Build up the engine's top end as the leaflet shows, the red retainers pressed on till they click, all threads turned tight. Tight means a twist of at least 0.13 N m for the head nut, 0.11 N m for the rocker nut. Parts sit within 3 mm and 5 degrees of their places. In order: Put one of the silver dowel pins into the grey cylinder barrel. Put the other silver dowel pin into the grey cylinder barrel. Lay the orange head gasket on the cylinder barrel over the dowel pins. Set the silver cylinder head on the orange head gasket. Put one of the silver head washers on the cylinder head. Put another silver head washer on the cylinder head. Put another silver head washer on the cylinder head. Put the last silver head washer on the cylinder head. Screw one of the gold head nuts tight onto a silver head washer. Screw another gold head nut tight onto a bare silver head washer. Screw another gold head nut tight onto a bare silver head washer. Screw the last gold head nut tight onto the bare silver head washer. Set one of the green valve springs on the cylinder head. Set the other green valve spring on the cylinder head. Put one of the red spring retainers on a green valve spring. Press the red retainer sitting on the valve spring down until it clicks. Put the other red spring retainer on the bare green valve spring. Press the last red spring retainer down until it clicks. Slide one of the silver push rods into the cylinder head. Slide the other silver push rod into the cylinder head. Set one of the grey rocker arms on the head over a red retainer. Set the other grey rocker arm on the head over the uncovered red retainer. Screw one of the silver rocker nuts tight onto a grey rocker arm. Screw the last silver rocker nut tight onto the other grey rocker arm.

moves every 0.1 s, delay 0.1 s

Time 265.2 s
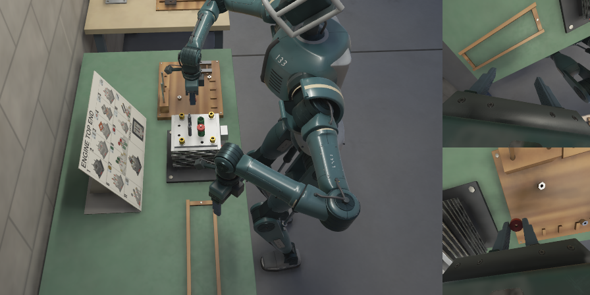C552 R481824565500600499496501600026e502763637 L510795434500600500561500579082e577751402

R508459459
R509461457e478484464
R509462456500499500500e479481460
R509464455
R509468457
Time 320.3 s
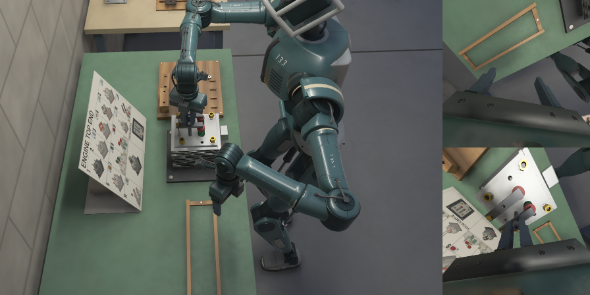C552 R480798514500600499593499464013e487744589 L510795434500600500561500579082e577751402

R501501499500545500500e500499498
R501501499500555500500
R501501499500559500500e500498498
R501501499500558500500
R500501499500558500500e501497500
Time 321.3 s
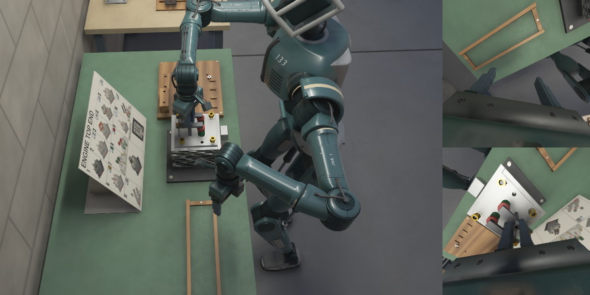C552 R480798514501600499432500427013e487742588 L510795434500600500561500579082e577751402

R500501500500559500500
R500501500499559500500e500497500
R500501500499559500500
R500501500500558500500
R500501500500558500500e500497499
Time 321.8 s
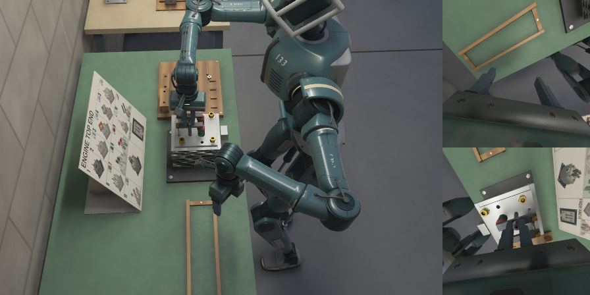C552 R480798514501600499403501525013e487741588 L510795434500600500561500579082e577751402

R500501500500559500500
R500501500500559500500e501494501
R500501500499558500500
R500501500499559500500
R500501500500558500500
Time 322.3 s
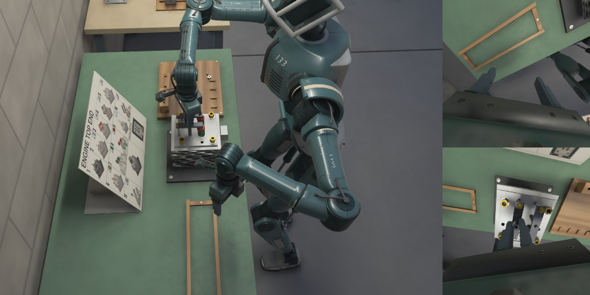C552 R480798514501600499477501597013e488739588 L510795434500600500561500579082e577751402

R501501500500559500500e501493500
R501501500499558500500
R501501500499559500500
R501501500500559500500
R501501500500554500500e500496499
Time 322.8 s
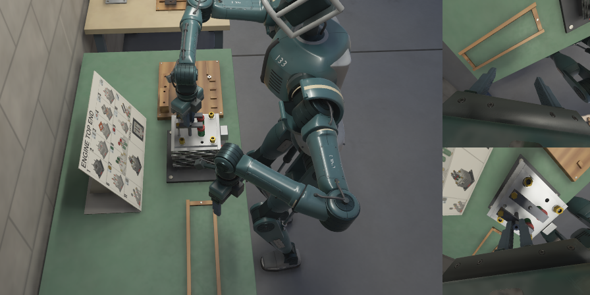C552 R480798514501600499575500566013e488737588 L510795434500600500561500579082e577751402

R500501500500535500500
hold
hold
hold
R500501500500500500510
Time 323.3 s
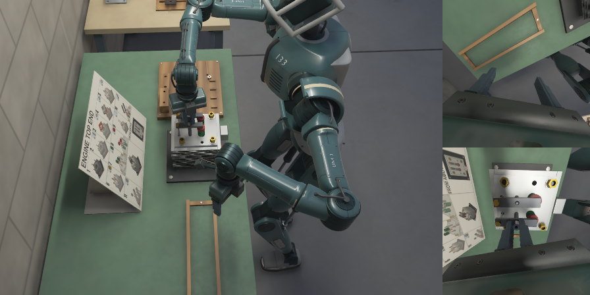C552 R480798514501600499595499530013e488736588 L510795434500600500561500579082e577750402

hold
hold
hold
R500499500500495500500
R500499500500475500500
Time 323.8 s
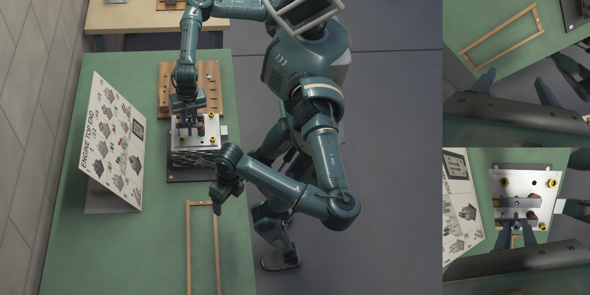C552 R480798514501600500595499532023e488736588 L510795434500600500561500579082e577750402

R499500499500454500500
R499500499500444500500e500502500
R500500500500442500500
R500500500500441500500
R500500500500441500500
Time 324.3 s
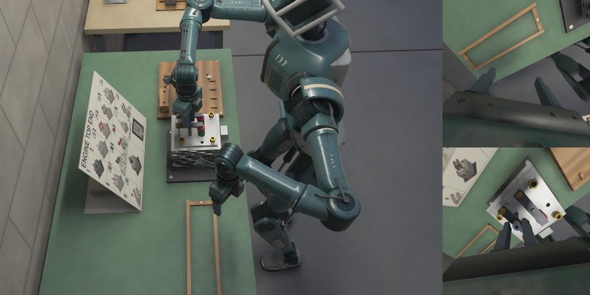C552 R480798514501600499527501596023e488738589 L510795434500600500561500579082e577751402

R500500499500441500500e500501500
R500500499500440500500
R500500499500440500500
R500500500500441500500
R501500500500442500500
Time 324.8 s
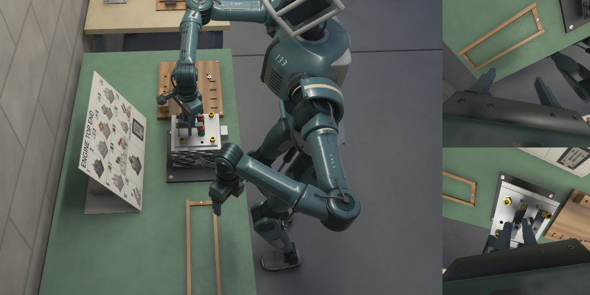C552 R480798514501600499426502567023e487741589 L510795434500600500561500579082e577751402

R501500500501442500500e500501499
R501500500501442500500
R500500500500441500500
R500501500500440500500e500502501
R500500500500442500500
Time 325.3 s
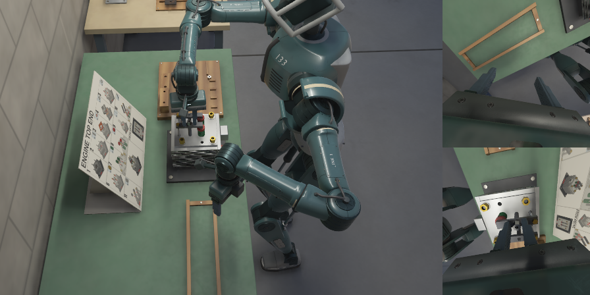C552 R480798514501600499406501466023e487742588 L510795434500600500561500579082e577751402

R501499500500441500500
R501500500500441500500
R500500501500442500500e500500501
R500500501500441500500
R500500501500441500500
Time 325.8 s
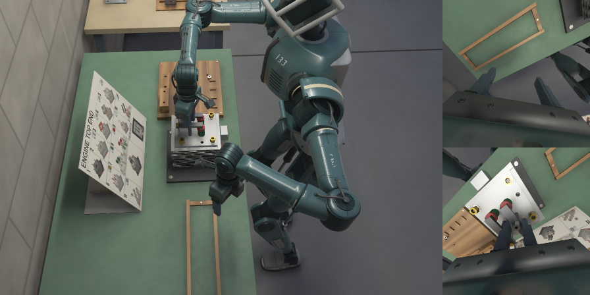C552 R481798514501600499487500401023e487743589 L510795434500600500561500579082e577751402

R500500500500442500500e500501501
R500501500500441500500
R500500500500445500492
R500500500500465500500
R500500500500488500500
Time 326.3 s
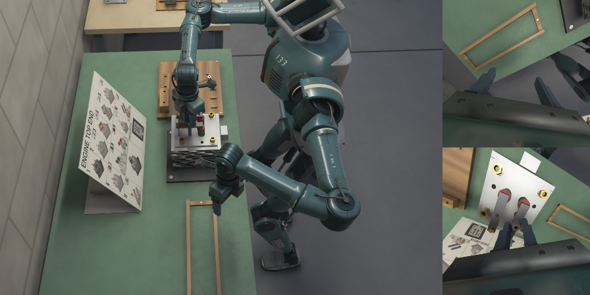C552 R481798514501600500572499431023e487744589 L510795434500600500561500579082e577751402

hold
hold
R500500500500500500492
R500500500500500500494
hold
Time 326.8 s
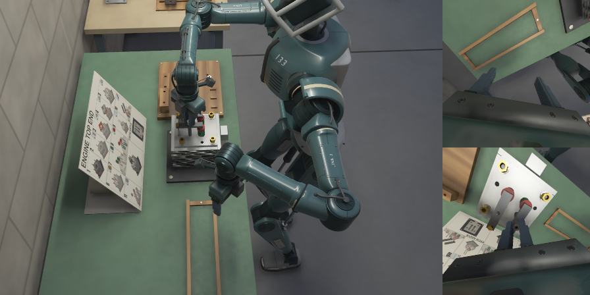C552 R480798514501600500574499432014e487744589 L510795434500600500561500579082e577751402

R500500500500504500500
R500500499500524500494e500498499
R500500499499546500500
R500500499499556500500e500497499
R500500499500559500500
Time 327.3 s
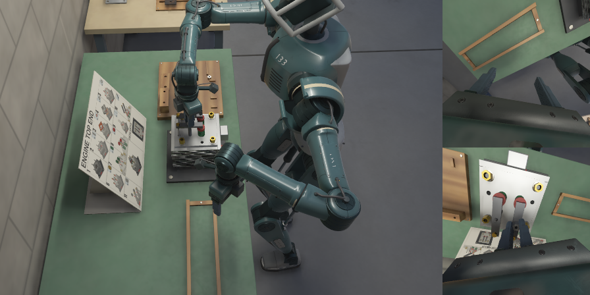C552 R481798514501600499527499404013e487744589 L510795434500600500561500579082e577751402

R500500499500560500500
R500500499500558500500e500498499
R500500499500558500500
R500500499500559500500e500496499
R500500500500559500500 Le500502500
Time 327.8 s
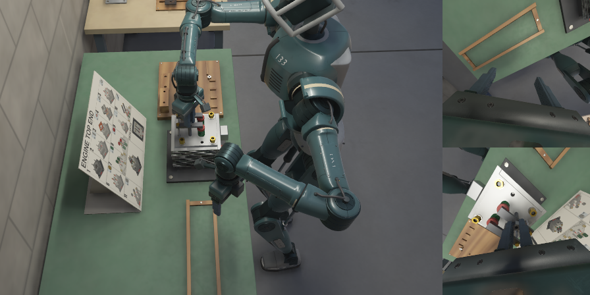C552 R480798514501600499427500432013e487743588 L509795434500600500561500579082e577750402

R500500500500559500500e500497499
R500500500500559500500
R500500500500560500500e501494500
R500500500500559500500 Le499504500
R500500500500559500500
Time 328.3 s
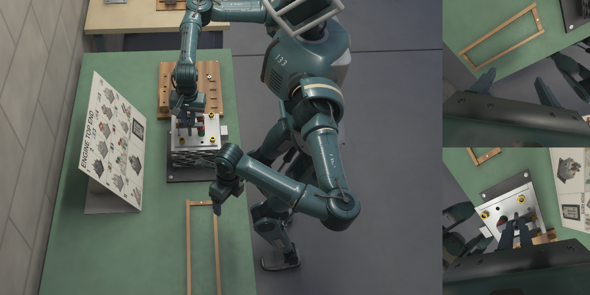C552 R480798514501600499406501534013e487740588 L510795434500600500561500579082e577752402

R500500500500559500500
R500500500500559500500
R500500500500559500500
R500500500500559500500
R501500500499558500500e500496500
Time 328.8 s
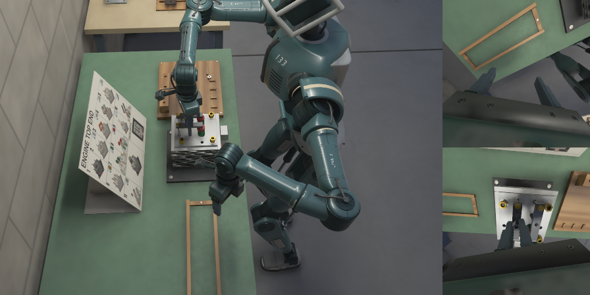C552 R480798514501600500486501599013e487740588 L510795434500600500561500579082e577751402

R501500500500559500500
R501500500500560500500e501492501
R501500500500559501500
R501500500500559500500
R501500500499555500510
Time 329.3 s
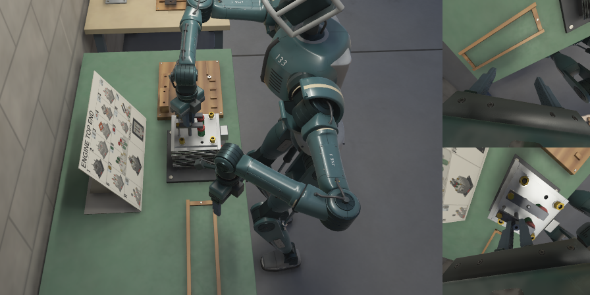C552 R480798514501600500582499558013e488737588 L510795434500600500561500579082e577751402

R500500500499535500500
R500500500
hold
hold
hold
R500500500501476500500e500499498
